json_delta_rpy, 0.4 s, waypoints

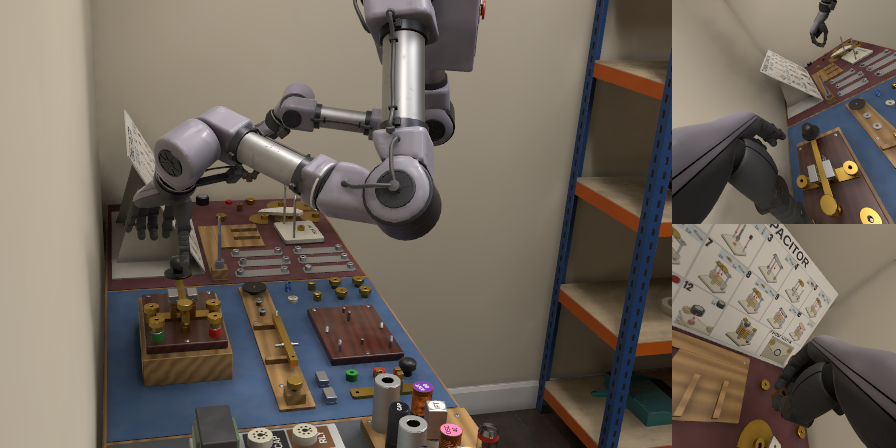R 418 -376 138, 6 -15 -99, 100 0 6, 6, tips 16 36 123, 21 57 124, 5 58 125, -12 42 56, -28 40 51. L 369 289 210, 3 -4 -100, -64 77 -5, 96, tips 15 12 123, 26 -105 124, 5 -106 125, -16 -106 122, -40 -102 103. Base. Camera -83 1491 721, 14 -93 -34, -98 -17 5

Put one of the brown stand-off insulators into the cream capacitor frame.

{"right": {"position": {"x": -79.2, "y": 47.2, "z": 19.4}, "rotation": {"roll": 1.1, "pitch": 0.3, "yaw": 0.1}, "grip": 0.00, "thumb": {"thumb_x": 2.0, "thumb_y": 21.0, "thumb_z": -9.0}, "index": {"index_x": -1.0, "index_y": -11.1, "index_z": -4.5}, "middle": {"middle_x": 0.0, "middle_y": -11.4, "middle_z": -5.4}, "ring": {"ring_x": 0.0, "ring_y": 1.0, "ring_z": 0.0}, "little": {"little_x": 0.1, "little_y": 0.6, "little_z": -0.5}}, "left": {"position": {"x": 0.2, "y": 0.3, "z": 0.1}, "rotation": {"roll": 0.0, "pitch": 0.0, "yaw": 0.5}}, "base": {"forward": 0.1, "left": 0.0, "turn_left": 0.0}}
